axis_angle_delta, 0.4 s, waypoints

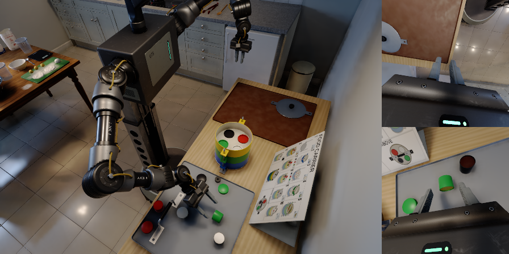R 534 -412 72, 71 -11 -70, -16 -99 0, 64. L 403 395 292, 0 0 -100, -99 16 0, 22. Base. Camera 669 -748 1013, -33 58 -75, 91 42 -7

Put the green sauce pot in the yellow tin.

right position: 3.2 -0.6 -4.5; rotation: 0.20 -0.06 0.98 0.1
left position: 0.0 0.0 0.0
base: 0.0 0.0 0.0
